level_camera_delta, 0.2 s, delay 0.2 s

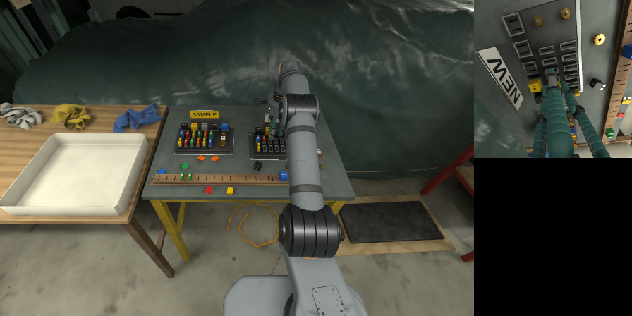R 165 672 733, 0 100 9, 50 8 -86, 34. Base. Head 0 49. Camera 756, 0 75 66, 100 0 0

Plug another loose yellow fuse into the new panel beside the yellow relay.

R501505499501500500491 B500500500
